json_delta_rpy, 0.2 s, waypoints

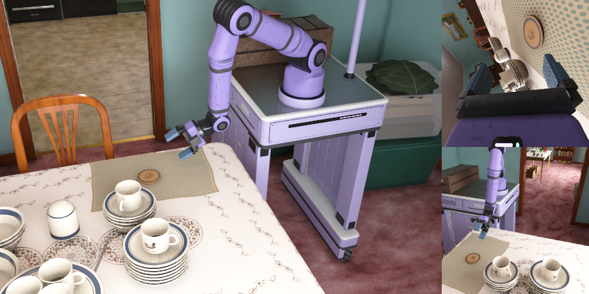R 342 -637 120, 0 -88 -47, 1 47 -88, 94. Camera 1862 -991 1133, -79 28 -55, 32 95 2

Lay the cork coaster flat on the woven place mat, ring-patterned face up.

{"arm": {"position": {"x": 0.4, "y": 9.3, "z": 21.6}, "rotation": {"roll": 0.1, "pitch": 0.1, "yaw": 0.0}}}
